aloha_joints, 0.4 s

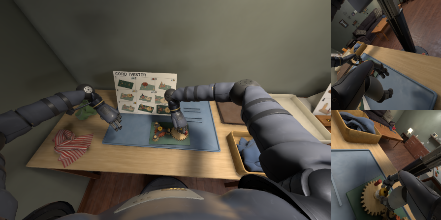R joints 78 21 -109 79 106 -94 -142, 434 -139 86, 0 -1 -100, -94 -34 0, 20, tips 15 28 124, 25 63 126, 6 63 125, -10 42 56, -22 42 51. L joints 70 51 -87 85 -64 83 79, 460 240 145, 0 0 -100, 64 77 0, 38, tips 15 -21 124, 24 -73 126, 6 -74 125, -10 -41 66, -21 -39 60. Torso joints 787. Camera 124 -9 691, 60 -7 -79, -12 -99 0
[1.229, 0.885, -1.517, 1.483, -1.120, 1.442, 1.371, 0.39, 0.015, -0.021, 0.124, 0.024, -0.073, 0.126, 0.006, -0.074, 0.125, -0.010, -0.041, 0.066, -0.021, -0.039, 0.060, 1.358, 0.362, -1.907, 1.378, 1.846, -1.645, -2.484, 0.21, 0.015, 0.028, 0.124, 0.025, 0.063, 0.126, 0.006, 0.063, 0.125, -0.010, 0.042, 0.056, -0.022, 0.042, 0.051, 0.787]

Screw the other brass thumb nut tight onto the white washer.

[1.229, 0.885, -1.517, 1.482, -1.120, 1.442, 1.371, 0.40, 0.015, -0.021, 0.124, 0.023, -0.073, 0.125, 0.006, -0.074, 0.125, -0.010, -0.041, 0.065, -0.022, -0.039, 0.059, 1.354, 0.360, -1.907, 1.374, 1.842, -1.642, -2.486, 0.05, 0.017, 0.046, 0.119, 0.023, 0.053, 0.123, 0.006, 0.056, 0.122, -0.010, 0.043, 0.056, -0.021, 0.042, 0.051, 0.787]
